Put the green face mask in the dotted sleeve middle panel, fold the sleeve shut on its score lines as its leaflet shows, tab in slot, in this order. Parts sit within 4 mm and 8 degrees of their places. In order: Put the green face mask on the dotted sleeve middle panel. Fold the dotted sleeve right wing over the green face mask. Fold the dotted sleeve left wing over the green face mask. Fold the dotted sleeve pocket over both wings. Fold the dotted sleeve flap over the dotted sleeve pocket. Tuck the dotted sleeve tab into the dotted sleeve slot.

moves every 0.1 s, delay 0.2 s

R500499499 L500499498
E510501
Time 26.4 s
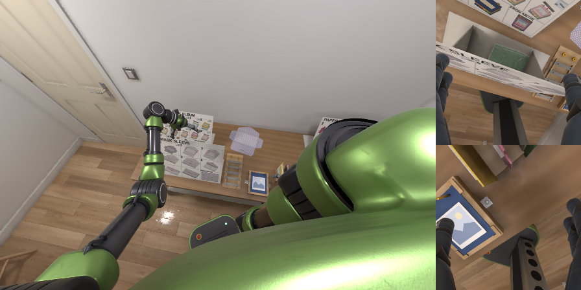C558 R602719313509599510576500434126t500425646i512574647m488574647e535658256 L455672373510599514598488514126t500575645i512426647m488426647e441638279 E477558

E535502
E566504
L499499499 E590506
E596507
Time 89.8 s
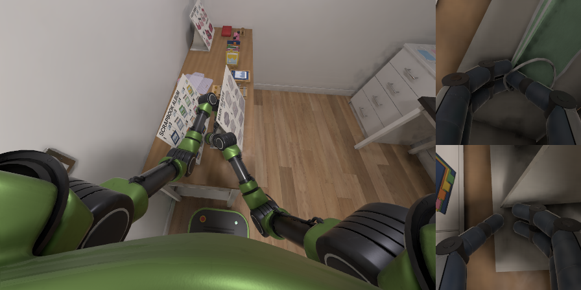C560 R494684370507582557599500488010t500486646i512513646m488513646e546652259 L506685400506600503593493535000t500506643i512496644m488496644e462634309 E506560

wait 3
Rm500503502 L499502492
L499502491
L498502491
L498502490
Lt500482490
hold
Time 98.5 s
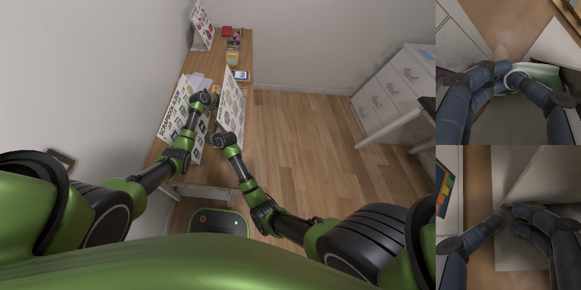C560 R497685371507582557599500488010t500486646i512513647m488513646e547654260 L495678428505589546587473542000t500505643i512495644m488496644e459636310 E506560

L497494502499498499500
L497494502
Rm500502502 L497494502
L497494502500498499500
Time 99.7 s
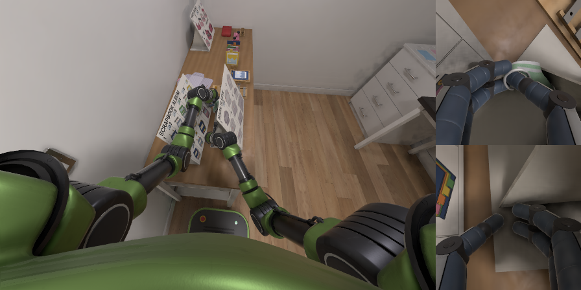C560 R495684371507582557599500489009t500486646i512513647m488512646e546652261 L491671430505590544583472547000t500505643i512495644m488496644e457632312 E506560

L497494502499498499500
Rm500505502 L498494502499498499500
Rm500506502 L497493502499498499500
L497493501
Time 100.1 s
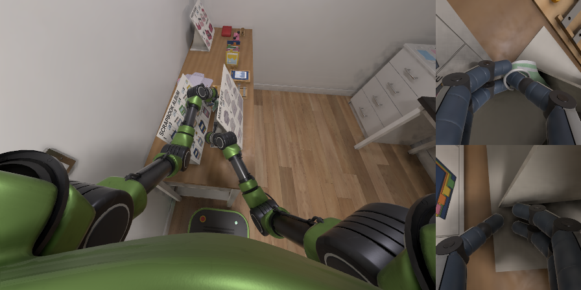C560 R495684371507582557599500489009t500486646i512513647m488511646e546652261 L490669431505590544582472549000t500505643i512495644m488496644e457632313 E506560

Rm500507503 L497493501500498499500
Rm500507503 L497494501
Rm500508503 L497494502499498499500
L497494502
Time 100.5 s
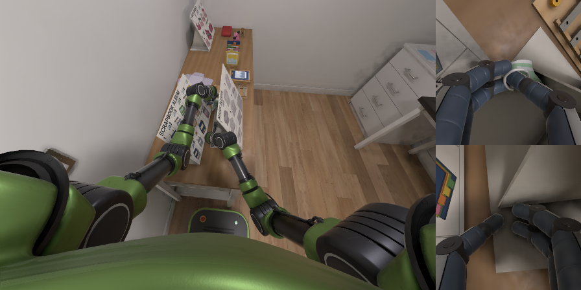C560 R495684371507582558599500489009t500486646i512513647m488511646e546652260 L489668432505590543581471551000t500505643i512495644m488496644e457631314 E506560

L498494502499498499500
Rm500509503 L498494501
L497493501500498499500
Rm500510504 L497493501
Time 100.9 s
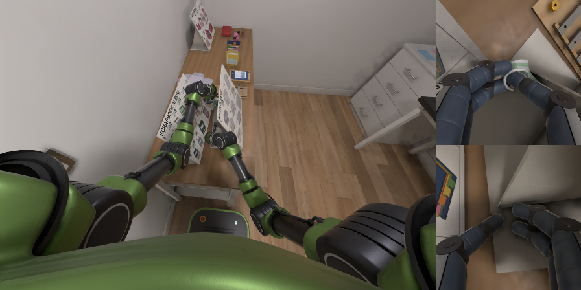C560 R495684371507582558599500489009t500486646i512513647m488511646e546652260 L488666432505590542580471553000t500505643i512495644m488496644e456630315 E506560

Rm500511504 L497493501500498499500
L498493502
Rm500512504 L498493502499498500500
L498494502499498500500
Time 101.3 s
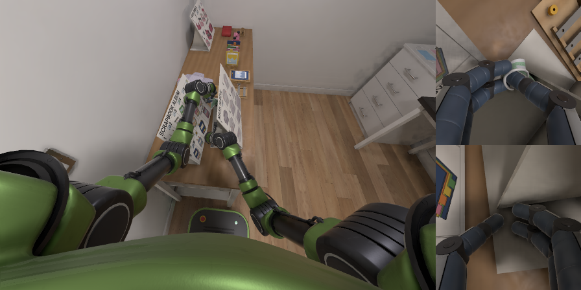C560 R494684371506582558599500489009t500486646i512513647m488511646e546652260 L488664433505591542579470554000t500505643i512495644m488496644e456630315 E506560

Rm500513504 L497494501
L497494500
Rm500514505 L497493500500499499500
L498493500
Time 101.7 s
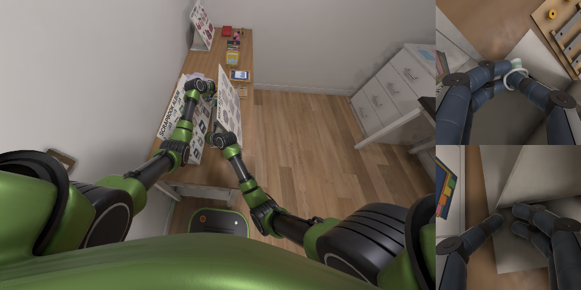C560 R494684371506582558599500489009t500486646i512513647m488511646e546652260 L487663434505591541578471556000t500505643i512495644m488496644e456629316 E506560

Rm500514505 L497493500
R500499499500500500500m500515505 L500499499
hold
Rm500515504
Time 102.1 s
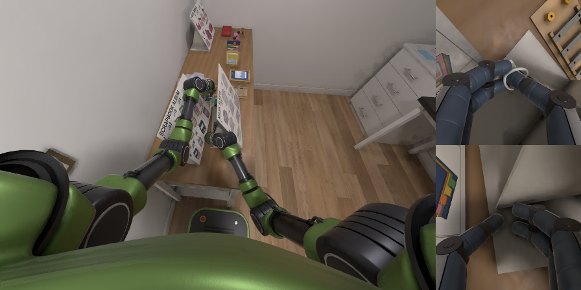C560 R494684371506582557599500489009t500486646i512513647m488511646e546652260 L486661434505591541577470556000t500505643i512495645m488496644e456628317 E506560

hold
R501502499m500508502
Rm500505501
Rm500503501
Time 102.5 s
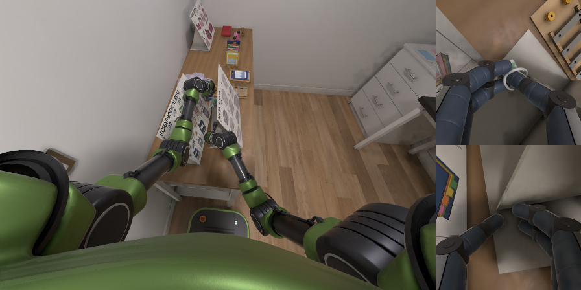C560 R494683371506582558599500489013t500486646i512513647m488520649e545652260 L486662434505591541577470556000t500505643i512495645m488496644e456628316 E506560

Rm500501500 L502502496500499500500
Rm500501500 L505506492501499500500
Rm500499500 L508510489
Rm500498500 L509511487502500500500
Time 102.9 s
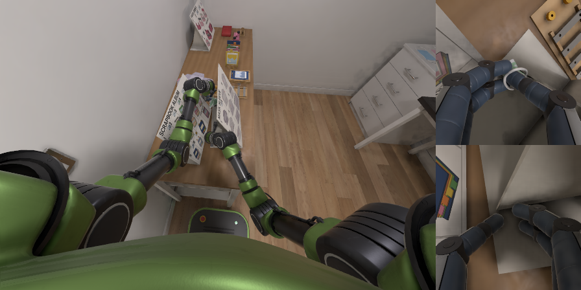C560 R494683371506581558599500489013t500486646i512513647m488519649e545652260 L487662434505591541577470557000t500505643i512495645m488496644e456629316 E506560

Rm500497499 L510512486502500500500
Rm500496499 L510513486502500500500
Rm500495499 L510513486502500500500
Rm500495499 L510512486
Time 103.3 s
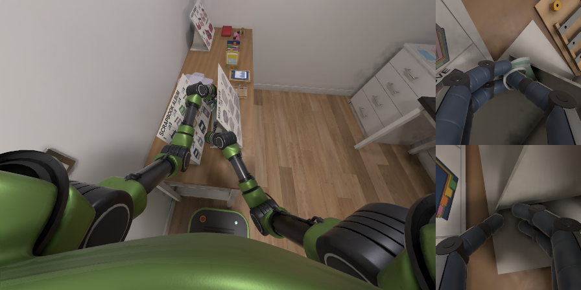C560 R494683371506581558599500489012t500486646i512513647m488518648e545652260 L489666430505590543577469556000t500505643i512495645m488496644e457632312 E506560

Rm500494499 L509510485502500500500
Rm500495499 L508510485
Rm500496499 L507508484501499499500
Rm500497499 L506508484
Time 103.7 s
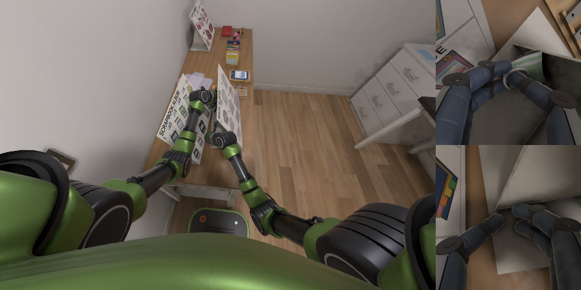C560 R494683371506582558599500489010t500486646i512513647m488514647e546652260 L492670426505589545577468556000t500505643i512495645m488496644e457636307 E506560

L506506484501498499500
L505506484
L505506484
L506507483500499499500
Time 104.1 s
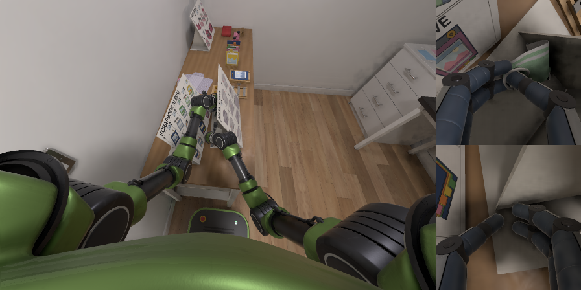C560 R494684371506582557599500489009t500486646i512513647m488511646e546652260 L494672421505589545576467556000t500505643i512495645m488496644e458639303 E506560

Rm500500499 L506506484501498499500
Rm500501500 L506506484
L504504487
hold
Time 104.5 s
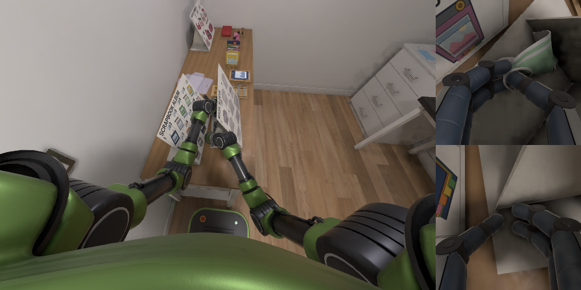C560 R494684371506582557599500489009t500486646i512513647m488511646e546652260 L496675416505589546574466557000t500505643i512495645m488496644e458642298 E506560

Rm500502501
hold
hold
Rm500503501
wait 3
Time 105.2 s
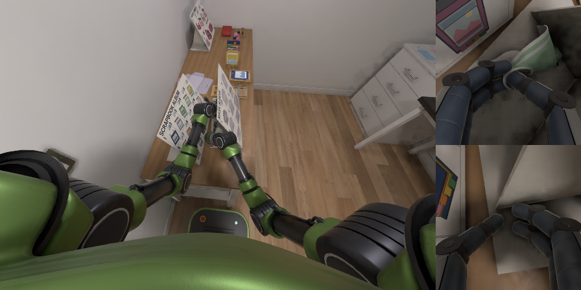C560 R494684371506582557599500489009t500486646i512513647m488512646e546652260 L497676413505588547574465558000t500505642i512495645m488496644e458644295 E506560

Rm500503502
hold
Rm500504502
hold
hold
hold
hold
hold
Rm500505501
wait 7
Rm500503502
Lm500513494
hold
hold
Rm500503501
hold
Rm500502501
hold
hold
R500496492t500497500i500503500m500506501 L499497505
R501492485t500490500i500510500m500514500 L496495510499501500500
R501487479m500515500 L494493514
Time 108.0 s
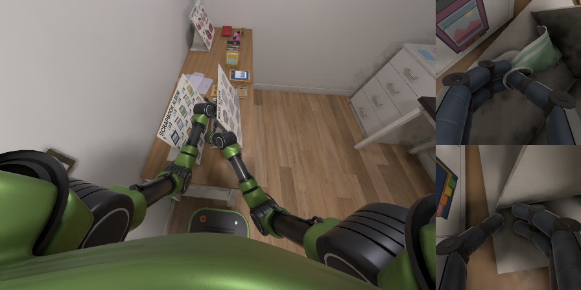C560 R494683371506582557599500489010t500486646i512513647m488513647e546652261 L497676414505588547574465558000t500505642i512495645m488496644e458644295 E506560

R501484476m500507499 L493491515499502501500
R501481473m500500499 L493492515
R504479469 L494491516500502501500
R507475465 L494492516500502501500i500514493
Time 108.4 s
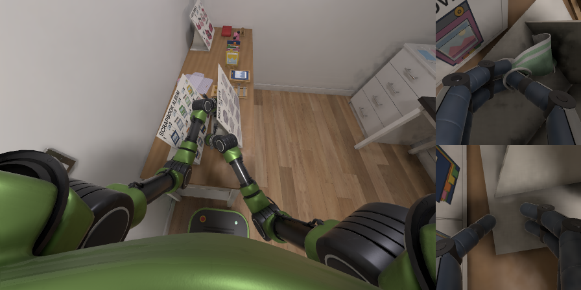C560 R495680365506582558599500489030t500477646i512522647m488526647e547653256 L495674418505589546575466557000t500505642i512495645m488496644e458642298 E506560

R510472462 L494491516500502501500
R512467461m500499500 L493491515
R512464462 L493490514499501501500
R511459466500500499500 L493490512
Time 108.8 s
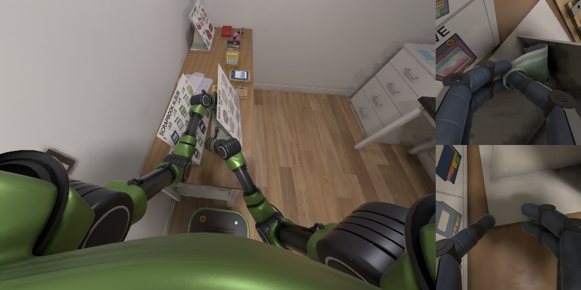C560 R497672354506581558599500489030t500476646i512523647m488524646e550654249 L493671423505589545576467556000t500505642i512495645m488496644e458638304 E506560

R510454472500500498500 L492489511
R508448482500499497500 L492490511498500500500
R506444490499499496500 L492489511
R505442497499499496500 L492489511498500500500
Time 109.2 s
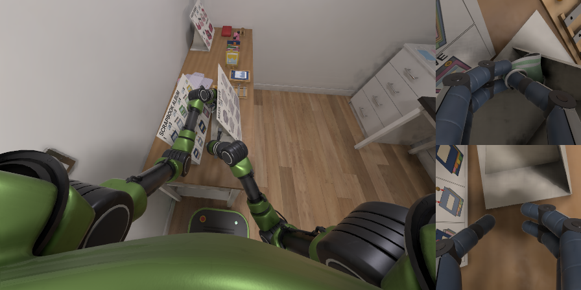C560 R500658344507581558599499489030t500476646i512523647m488523646e553655244 L491668428505590544577468555000t500505642i512495645m488496644e457635309 E506560

R504441500499499495500 L492489510
R504440502499499495500 L494492507499500500500
R503441505500499495500
R503444512501498495500 L499497500
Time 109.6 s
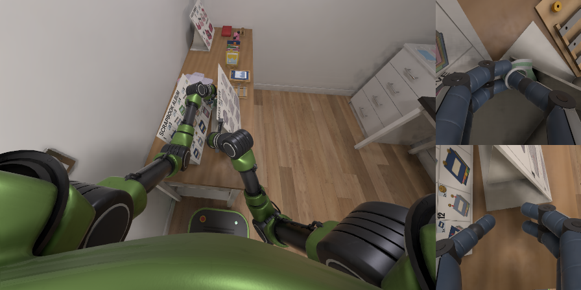C560 R502640342510581557599495491029t500476646i512523647m488523646e548653253 L488666431505590542577470556000t500505642i512495645m488496644e457631313 E506560

R502449520502498494500
R500458530502498494500
R498467539503499493500
R497475545504499493500
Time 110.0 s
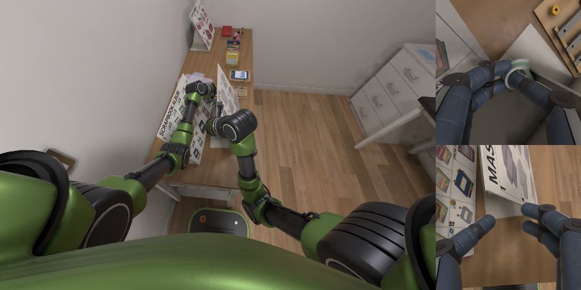C560 R503622347513580559599489493029t500476646i512523647m488523646e538648269 L488665432505591542577470556000t500505642i512495645m488496644e456630314 E506560

R497481547505498494500
R497487547504498494500
R496492545503498495500
R495498541500498496500
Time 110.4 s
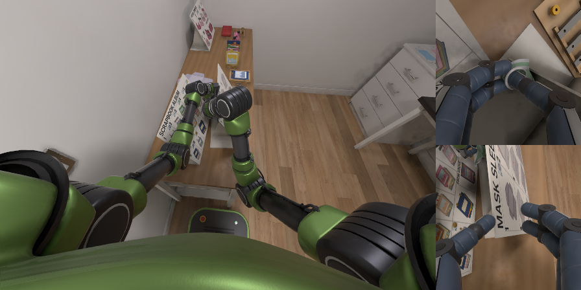C560 R502614361518577562598482494029t500476646i512523647m488523646e532641283 L488665432505591542577470556000t500505642i512495645m488496644e457631314 E506560

R495503536498499496500
R495508533497499497500
R495511530496499498500
R494512529495499498500
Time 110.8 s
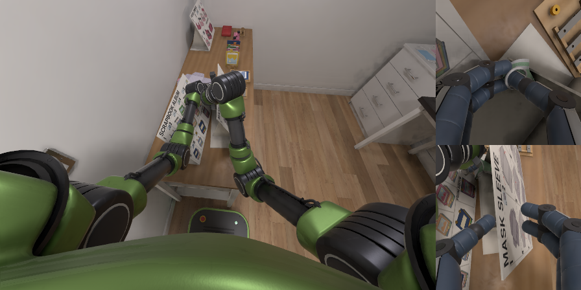C560 R500614375521576562597477495029t500476646i512523647m488523646e530636291 L488665432505591542577470556000t500505642i512495645m488496644e457631314 E506560

R495512526495499498500
R496508518
R498504509
hold
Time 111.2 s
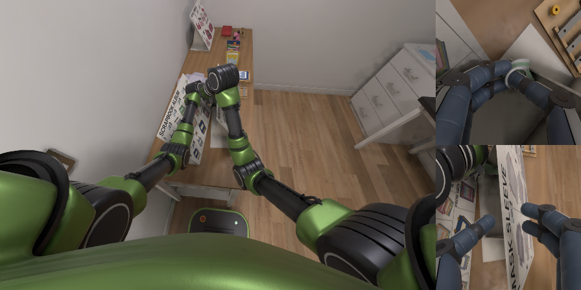C560 R499618384522579557597474498029t500476646i512523647m488523646e529632296 L488665432505591542577470556000t500505642i512495645m488496644e457631314 E506560

hold
R501499499
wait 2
R502503502t500504500i500495500m500496500
R503507505t500505500
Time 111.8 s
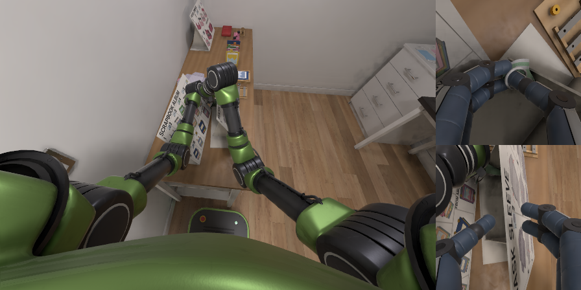C560 R498619386522579557597474498029t500476646i512523647m488523646e529630297 L488665432505591542577470556000t500505642i512495645m488496644e456631314 E506560

R504510507t500505500i500495500m500496500
R504511507t500504500i500496500m500496500
R504511508t500503499i500497499m500498500
R505511508t500507497i500494498m500495498
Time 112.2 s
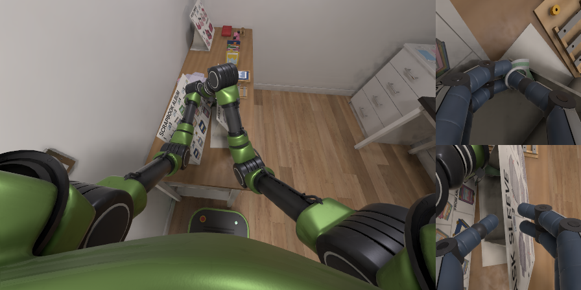C560 R499621388522579557597474498021t500480646i512518647m488520646e529631297 L488665432505591542577470556000t500505642i512495645m488496644e457631314 E506560

R505511508t500501500i500499500m500499500
R505510507t500504499i500497499m500497499
R503507505t500505499i500496499m500496499
Rt500498501i500502501m500500501
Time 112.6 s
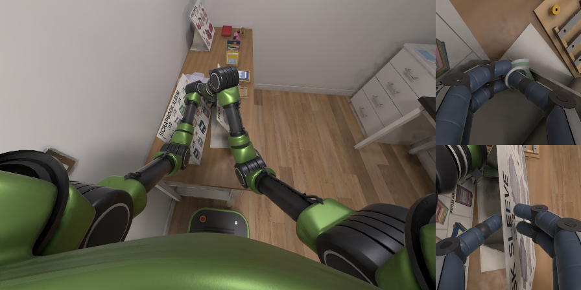C560 R500625391522579557597474498012t500486644i512514646m488516645e531631297 L488665432505591542577470556000t500505642i512495645m488496644e457631313 E506560

R501501500
hold
hold
hold
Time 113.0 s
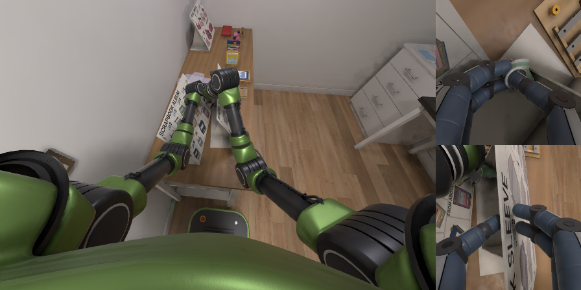C560 R501627392522579557597474498012t500485645i512514646m488515646e531632297 L488665432505591542577470556000t500505642i512495645m488496644e456631313 E506560

Rt500505500i500495500m500495500
hold
Rt500505500i500494500m500495500
Rt500505500i500494500m500495500
Rt500505500i500494500m500495500
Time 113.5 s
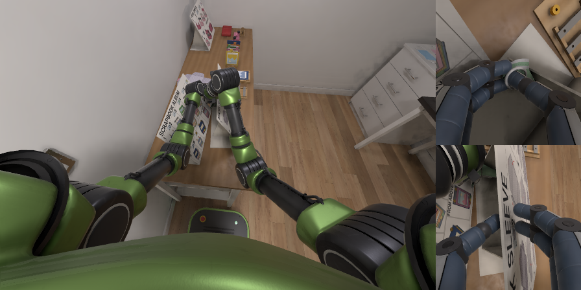C560 R501627392522579557597474498009t500486645i512513647m488513647e531632297 L488665432505591542577470556000t500505642i512495645m488496644e456631313 E506560

Rt500505500i500494500m500495500
Rt500504498i500497498m500496498
Rt500513493i500491495m500489494
Rt500521487i500485491m500483490
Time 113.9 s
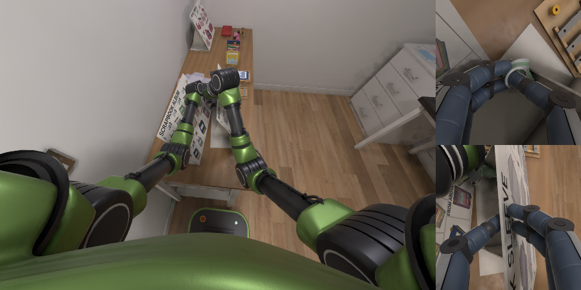C560 R501627392522579557597474498001t500490646i512507647m488510648e531632297 L488665432505591542577470556000t500505642i512495645m488496644e457631314 E506560

Rt500522487i500485492m500481491
Ri500485492m500481491
hold
hold
Ri500485493
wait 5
R500500499
R500501499
R500502499
R501503499
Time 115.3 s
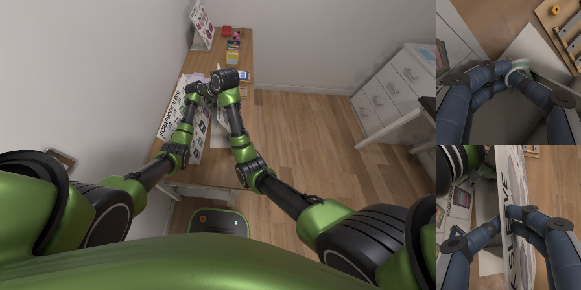C560 R501627392523579557596474498000t500492644i512505645m488509646e531632297 L488665432505591542577470556000t500505642i512495645m488496644e457631313 E506560

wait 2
R502504499
R503506499
R503508499
R503510499
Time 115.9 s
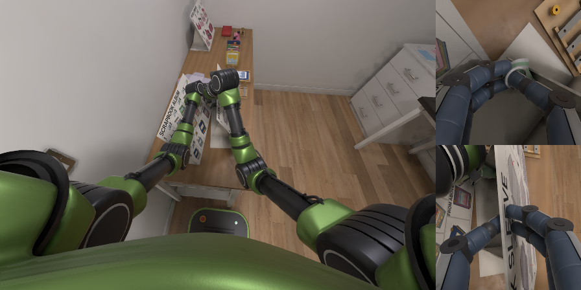C560 R501627392522579557596474498000t500492644i512505645m488509646e531632297 L488665432505591542577470556000t500505642i512495645m488496644e457631314 E506560

hold
hold
R503510499498500500500
hold
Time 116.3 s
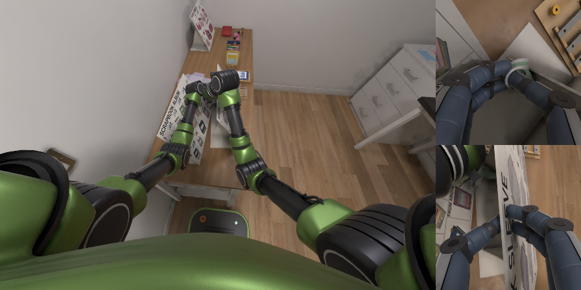C560 R501628393522578558597474498000t500492644i512505645m488509646e532632297 L488665432505591542577470556000t500505642i512495645m488496644e457631314 E506560

hold
L500498501
L499497501
L498495502
L498495502
L498494503
L498495503
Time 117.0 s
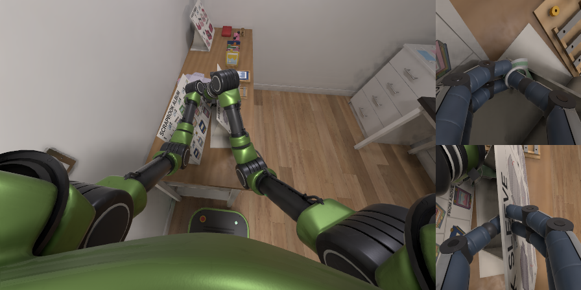C560 R501628393522578558597474498000t500492644i512505645m488509646e532632297 L488664433505591542577470556000t500505642i512495645m488496644e457630315 E506560

L497494503
L497494503500501501500
L497494502
L498494502500500500500
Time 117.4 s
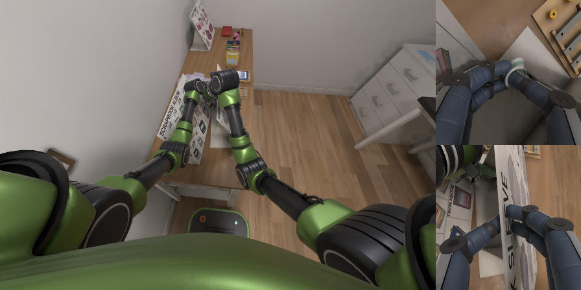C560 R501627393522578558597474498000t500492644i512505645m488509646e532632297 L487663434505591542577470556000t500505642i512495645m488496644e456629316 E506560

hold
hold
hold
hold
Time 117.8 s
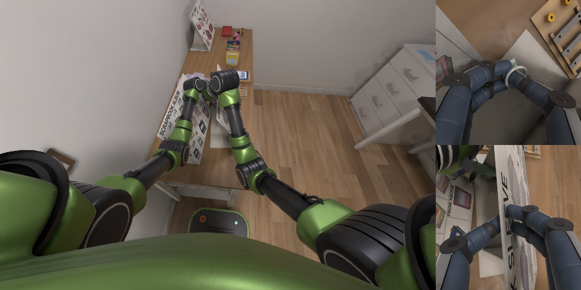C560 R501627393522578558597474498000t500492644i512505645m488509646e532632297 L486661434505591542577470556000t500505642i512495645m488496644e456629317 E506560

L499497500
L498496500
hold
hold
hold
